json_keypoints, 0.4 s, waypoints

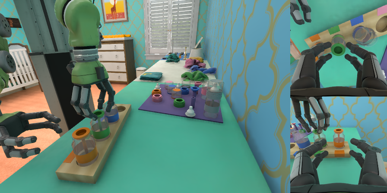R 552 19 96, 51 85 -14, 86 -52 0, 61, tips 18 -38 147, 18 38 147, -18 38 147, -18 -38 147. L 529 158 121, 2 -1 -100, -60 80 -2, 37, tips 19 26 147, 18 -26 147, -18 -27 147, -18 26 147. Base. Camera 925 160 322, -85 33 -40, 38 92 -5
{"right": {"points": [490.3, -82.6, 113.5, 517.0, 40.0, 96.5, 586.1, -1.6, 96.4], "thumb": [18.4, -38.5, 146.8], "index": [18.4, 38.3, 146.6], "middle": [-18.4, 38.3, 146.6], "ring": [-18.4, -38.3, 146.6]}, "left": {"points": [526.6, 159.2, 241.2, 511.8, 180.4, 120.7, 545.7, 134.8, 121.9], "thumb": [19.0, 26.4, 147.0], "index": [18.4, -26.5, 146.7], "middle": [-18.4, -26.6, 146.8], "ring": [-18.4, 25.6, 146.8]}, "base": [0.0, 0.0, 0.000]}

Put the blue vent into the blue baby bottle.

{"right": {"points": [490.2, -82.7, 113.3, 516.9, 39.9, 96.4, 586.1, -1.8, 96.2], "index": [18.4, 38.9, 147.0], "middle": [-18.4, 38.9, 147.0], "ring": [-18.4, -38.9, 147.0]}, "left": {"points": [526.2, 161.1, 246.4, 510.7, 183.4, 125.8, 546.2, 135.5, 127.0], "thumb": [18.0, 27.8, 147.0], "index": [18.4, -27.7, 146.7], "middle": [-18.4, -27.7, 146.7], "ring": [-18.4, 26.8, 146.7]}, "base": [0.0, 0.1, 0.000]}
